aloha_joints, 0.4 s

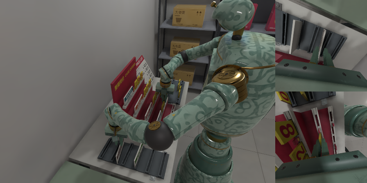R joints 64 19 -83 109 100 -118 32, 356 -31 124, 0 0 -100, -100 -8 0, 5. L joints 72 56 -87 87 103 -87 -20, 480 364 96, 0 0 -100, 98 21 0, 16. Torso joints 379. Base. Camera 138 834 824, 35 -74 -58, -91 -40 -3
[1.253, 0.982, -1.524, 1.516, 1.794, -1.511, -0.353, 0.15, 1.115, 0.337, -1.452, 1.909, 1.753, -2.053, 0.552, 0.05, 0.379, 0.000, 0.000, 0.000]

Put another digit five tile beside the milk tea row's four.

[1.253, 0.982, -1.524, 1.516, 1.795, -1.511, -0.353, 0.15, 1.112, 0.336, -1.452, 1.905, 1.749, -2.051, 0.548, 0.15, 0.379, 0.000, 0.000, 0.000]
